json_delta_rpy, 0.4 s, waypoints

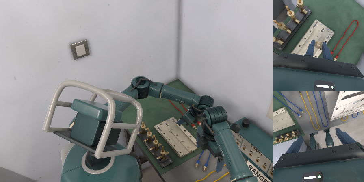R 413 -51 268, 0 0 -100, 0 -100 0, 110. L 494 274 118, -27 50 -82, 88 48 0, 25. Base. Camera -5 -517 1096, 26 73 -64, 92 -39 -8

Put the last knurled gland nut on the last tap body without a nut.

{"right": {"position": {"x": 0.1, "y": -0.1, "z": -0.7}}, "left": {"position": {"x": -72.5, "y": -44.1, "z": 17.1}, "rotation": {"roll": -0.2, "pitch": 0.2, "yaw": 33.9}, "grip": 0.13}}
